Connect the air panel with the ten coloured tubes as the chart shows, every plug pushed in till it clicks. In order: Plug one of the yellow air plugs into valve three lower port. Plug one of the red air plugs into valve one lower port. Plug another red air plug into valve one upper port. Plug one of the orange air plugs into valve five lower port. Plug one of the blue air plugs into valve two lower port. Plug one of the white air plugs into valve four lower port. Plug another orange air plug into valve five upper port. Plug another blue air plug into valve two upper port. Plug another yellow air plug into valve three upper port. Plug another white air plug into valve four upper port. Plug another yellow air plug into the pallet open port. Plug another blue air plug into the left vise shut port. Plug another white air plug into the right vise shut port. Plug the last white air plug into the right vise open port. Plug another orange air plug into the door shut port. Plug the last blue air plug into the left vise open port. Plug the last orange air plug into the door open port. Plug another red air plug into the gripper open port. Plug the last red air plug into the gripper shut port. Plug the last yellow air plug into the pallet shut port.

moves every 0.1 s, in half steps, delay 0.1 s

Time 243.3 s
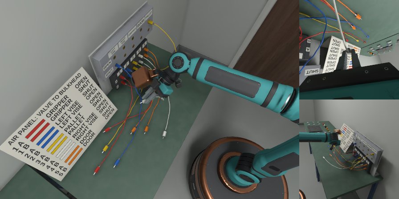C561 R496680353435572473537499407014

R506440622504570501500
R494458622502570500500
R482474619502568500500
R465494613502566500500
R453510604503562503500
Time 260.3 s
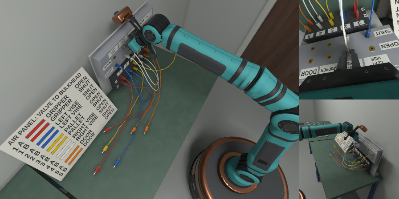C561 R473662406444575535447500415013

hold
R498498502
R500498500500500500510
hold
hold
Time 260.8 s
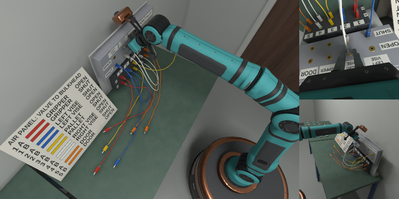C561 R473662406444575535447500415023

hold
R505492497
R507482495
R515470489502498502500
R529464469502484502500
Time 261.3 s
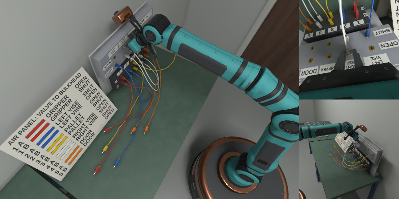C561 R474660405444575535447500415023

R542468446502468502500
R551484425500450500500
R554504413500440500500
R550524409500432500500
R549540406500430502500
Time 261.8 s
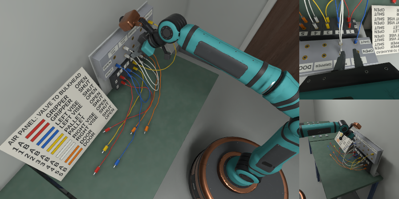C561 R484658389434574513482501402023

R543556405498430502500
R541570405498430502500
R537582406498430500500
R536590408498428502500
R532596407496428501500
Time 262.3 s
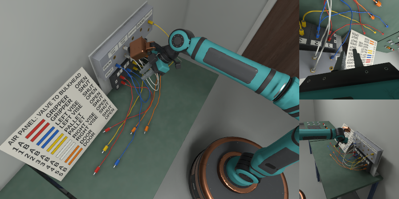C561 R493674368436574477536502407023

R532600409496428501500
R529604406496430501500
R526606407496430501500
R522602409494436499500
R517596414494442499500
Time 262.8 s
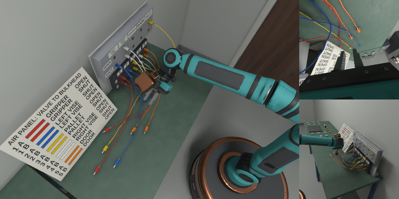C561 R499698347457572445579501439023

R509580422496456499500
R502562435496470499500
R496542450498482498500
R495524466
R496512481
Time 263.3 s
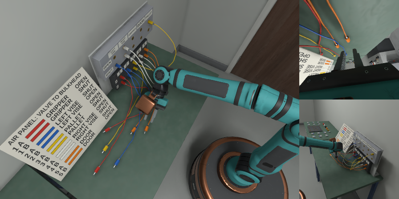C561 R499712333471571436591500459023

hold
hold
hold
R499514494500498502500
R497534487500496502500
R494550482
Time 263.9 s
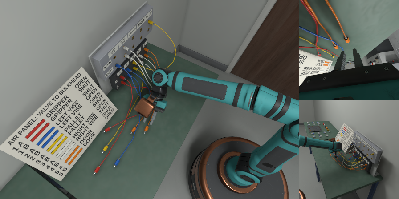C561 R498714331471571435592500460023

R493552484500496500500
R498544489
R501530496
R502516498
R502506498500500500477
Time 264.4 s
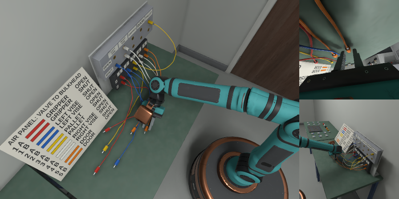C561 R497724329473571435592500462023

hold
R502498500
hold
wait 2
R503472503500502500500
R506446510500504500500
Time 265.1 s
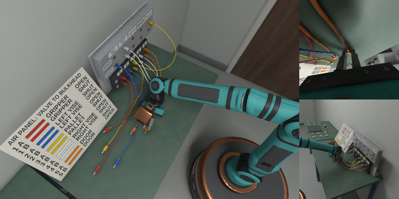C561 R497724329473571435592500461014

R515416526500512500500
R522402542500522502500
R532394562500534502500
R538396578502542500500
R542400591502548500500
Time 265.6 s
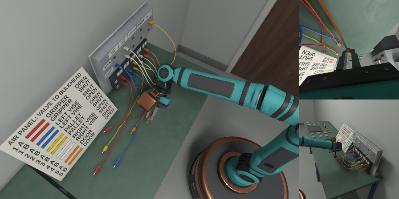C561 R502703340460570441583500444014

R542404597502552500500
R543408603500554500500
R544412608502556500500
R541416613502560500500
R538422619502562500500
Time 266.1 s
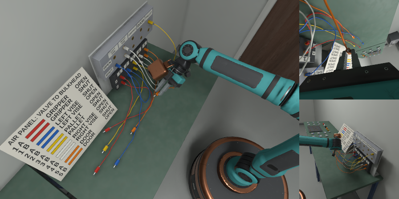C561 R512682364440571463552500415014

R531428623502564500500
R523438630502566500500
R512452634502568500500
R499466635502568500500
R485484638502568500500
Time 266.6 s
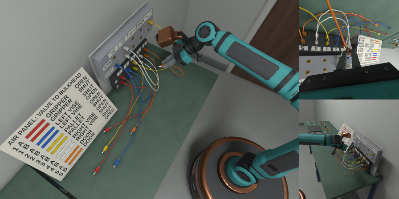C561 R516669394429571497503499400014

R472498639502568500500
R461510633502562500500
R451518620504556501500
R449520602504546501500
R449520583504536501500
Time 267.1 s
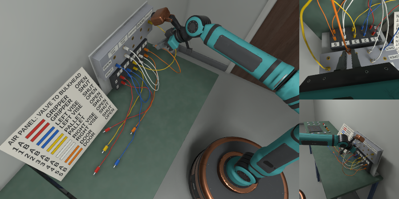C561 R508671423436571529458499409014

R452516563502524500500
R455514546502514500500
R467510530502508500500
R475506519
hold
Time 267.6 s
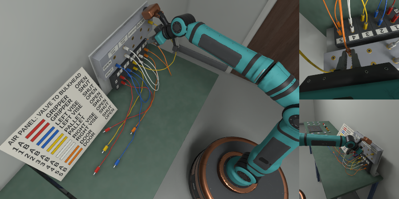C561 R499674434440570538447500415014

R493500503
hold
hold
hold
hold
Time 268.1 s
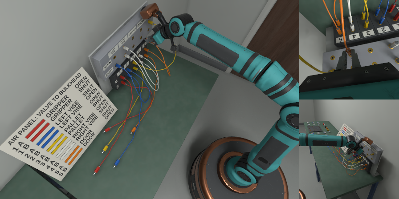C561 R498675434440570538447500415014

hold
R501498496
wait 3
R491496504498504500500
R484496509498506498500
R479496512
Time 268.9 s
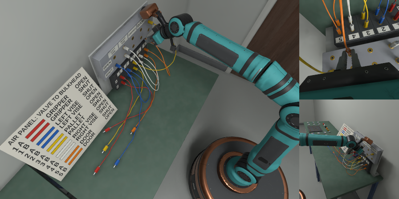C561 R496675435441571538446500416014

R483496511
R488496508
R493496505
hold
hold
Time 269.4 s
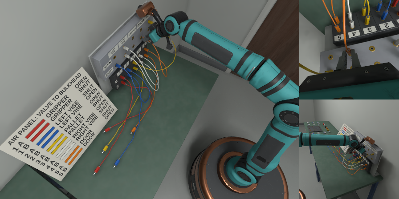C561 R494675437442572539445500417014

R498496498
hold
hold
hold
R494496501
R489496504
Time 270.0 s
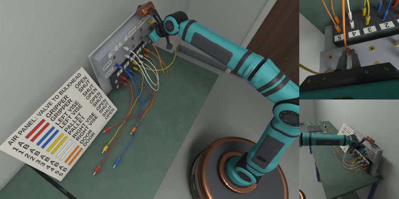C561 R494675437442572539445500417014

R484496507
R484496507
R482496508
R479498510
hold
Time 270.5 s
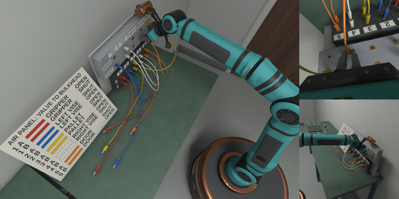C561 R492675438443573538445500417014

R489498506
R494498501
R500498498
hold
hold
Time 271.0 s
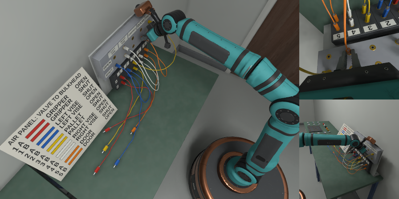C561 R491675438442572539445500416014

hold
R501496496
hold
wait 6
R503496497500500500510
R503496497500500500509
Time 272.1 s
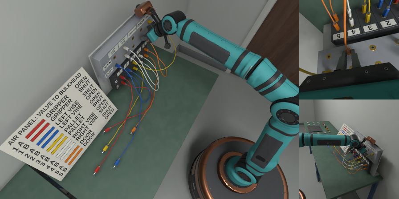C561 R491675438442571539445500417018

hold
hold
R502496498
R508482493
R512466482500498502500
R516456452500488500500
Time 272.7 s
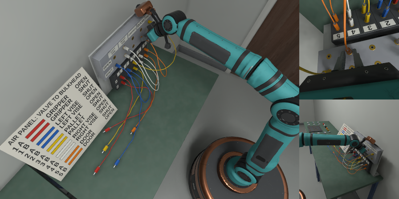C561 R492673437442571539445500417023

R516458417500478500500
R512464380500466498500
R507474356498458498500
R501484345499452496500
R495494341499450496500
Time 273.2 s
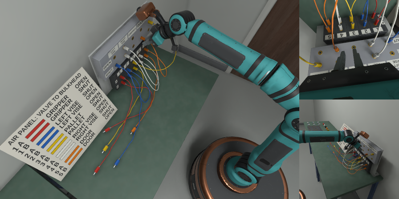C561 R495665414435572525465501406023

R490504340499450496500
R486514339498450498500
R481524340497450497500
R478534344497450497500
R473544349498450498500
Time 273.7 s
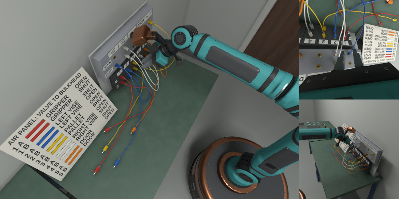C561 R492668379433574499503501400023

R471550352498450498500
R466556356498450498500
R465560357498452498500
R465564359498452498500
R464568363498454498500
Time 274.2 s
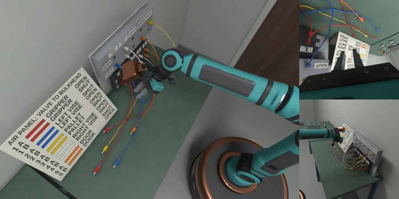C561 R484681346439575475540501408023

R462570365498454498500
R461572367498456498500
R461572369498456498500
R460572373498458498500
R461570379498462498500
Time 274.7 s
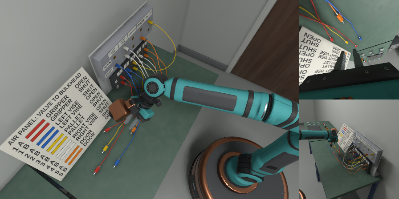C561 R475697315453576456569501428023

R462564390498466500500
R467554407500474500500
R471544426500482500500
R476530448500490500500
R485518466498494500500
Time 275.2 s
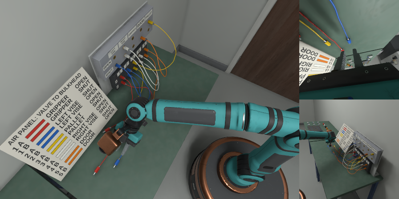C561 R467710293464577447583500444023

R494508482
R499502494
hold
hold
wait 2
R503496503
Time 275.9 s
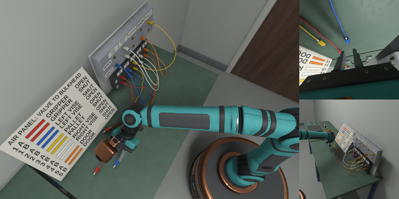C561 R465712290465577446584500446023

hold
hold
hold
R499516496500498500500
R494534489
R491550486500496500500
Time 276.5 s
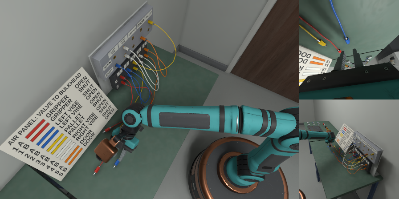C561 R465714290466577446584500446023

R493550486500496502500
R496542491
R501530496
R502516500
R502504500502500500477
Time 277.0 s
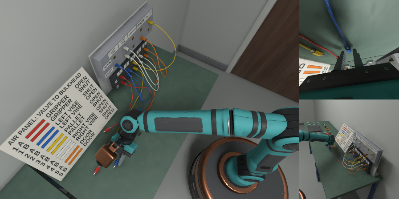C561 R463724288466576445585500448023

hold
hold
hold
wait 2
R503470505500502500500
R505440513500506500500
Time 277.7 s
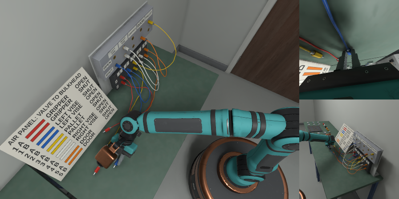C561 R463725288466577446585500448014

R508410537500518500500
R514398560500530500500
R517396590500544500500
R521402611500554500500
R524410626502562500500
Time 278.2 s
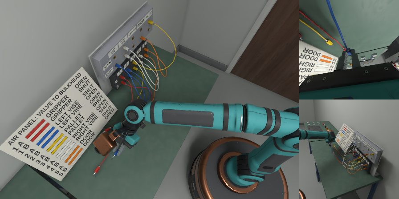C561 R465705300456577453573500431014

R525414632502566500500
R524418636502568500500
R523420638502568500500
R525424640502568500500
R524422642504570501500
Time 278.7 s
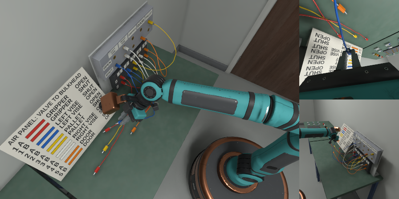C561 R470686331439577481529499404014

R522424644504570501500
R520426643502570500500
R519430641502566500500
R514434636502564500500
R504444624504556501500
